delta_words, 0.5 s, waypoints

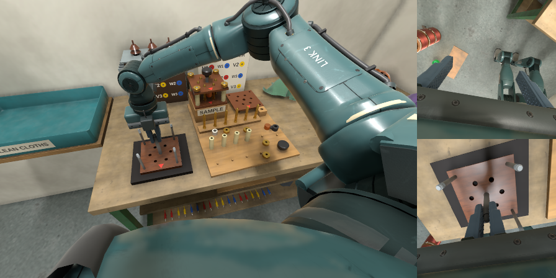R -170 410 377, 0 100 0, 97 0 23, 11. L -468 201 1, 0 100 0, 87 0 50, 110. Base. Head -30 48. Camera 513, 0 74 67, 100 0 0

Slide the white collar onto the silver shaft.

R up 8 tipaway 0 open 11 L right 0 B500500500
